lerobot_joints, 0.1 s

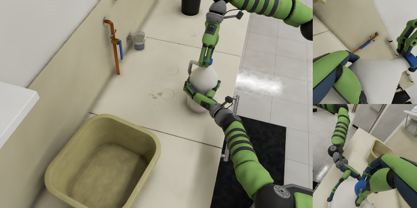R joints 17 51 50 44 -22 87 -67, 724 -208 271, 0 -1 -100, 14 99 -1, 41, tips 15 12 147, 23 68 144, 6 68 144. L joints 9 74 48 92 -11 -37 29, 727 -211 143, 22 -97 -7, -98 -22 0, 108, tips 15 27 140, 23 -96 145, 6 -96 146. Torso joints 475. Camera 652 683 1039, 19 -61 -77, -95 -31 0
{"right_j1.pos": 17.3, "right_j2.pos": 50.9, "right_j3.pos": 50.3, "right_j4.pos": 44.2, "right_j5.pos": -21.8, "right_j6.pos": 87.2, "right_j7.pos": -66.5, "right_grip.pos": 35, "right_thumb_x.pos": 14.7, "right_thumb_y.pos": 11.6, "right_thumb_z.pos": 146.7, "right_index_x.pos": 23.0, "right_index_y.pos": 67.8, "right_index_z.pos": 144.0, "right_middle_x.pos": 5.7, "right_middle_y.pos": 67.6, "right_middle_z.pos": 144.3, "left_j1.pos": 9.0, "left_j2.pos": 73.9, "left_j3.pos": 48.0, "left_j4.pos": 92.4, "left_j5.pos": -11.3, "left_j6.pos": -37.0, "left_j7.pos": 28.6, "left_grip.pos": 92, "left_thumb_x.pos": 15.2, "left_thumb_y.pos": 27.4, "left_thumb_z.pos": 140.4, "left_index_x.pos": 23.1, "left_index_y.pos": -95.8, "left_index_z.pos": 145.0, "left_middle_x.pos": 6.4, "left_middle_y.pos": -95.7, "left_middle_z.pos": 146.2, "t1.pos": 474.5}

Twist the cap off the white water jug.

{"right_j1.pos": 17.0, "right_j2.pos": 51.2, "right_j3.pos": 50.2, "right_j4.pos": 44.1, "right_j5.pos": -21.7, "right_j6.pos": 86.6, "right_j7.pos": -66.0, "right_grip.pos": 35, "right_thumb_x.pos": 15.7, "right_thumb_y.pos": 10.6, "right_thumb_z.pos": 146.7, "right_index_x.pos": 22.9, "right_index_y.pos": 68.8, "right_index_z.pos": 144.1, "right_middle_x.pos": 5.7, "right_middle_y.pos": 68.6, "right_middle_z.pos": 144.3, "left_j1.pos": 9.1, "left_j2.pos": 74.0, "left_j3.pos": 48.0, "left_j4.pos": 92.4, "left_j5.pos": -11.7, "left_j6.pos": -37.0, "left_j7.pos": 28.5, "left_grip.pos": 79, "left_thumb_x.pos": 13.7, "left_thumb_y.pos": 6.3, "left_thumb_z.pos": 146.3, "left_index_x.pos": 21.5, "left_index_y.pos": -72.3, "left_index_z.pos": 144.8, "left_middle_x.pos": 6.0, "left_middle_y.pos": -80.7, "left_middle_z.pos": 144.2, "t1.pos": 474.4}
